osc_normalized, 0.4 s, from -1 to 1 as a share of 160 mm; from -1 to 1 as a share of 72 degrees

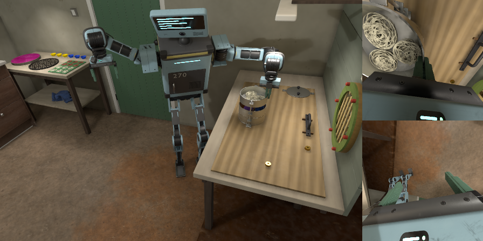R 379 -485 428, 0 0 -100, 0 -100 0, 110. L 427 451 196, -1 1 -100, 52 85 0, 3. Base. Camera 1635 -206 973, -81 7 -58, 14 99 -7

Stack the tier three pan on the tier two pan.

[0.000, 0.000, 0.000, 0.000, 0.000, 0.000, -1.00, 0.000, 0.003, -0.016, -0.015, -0.019, -0.004, 0.99, 0.000, 0.000, 0.000]
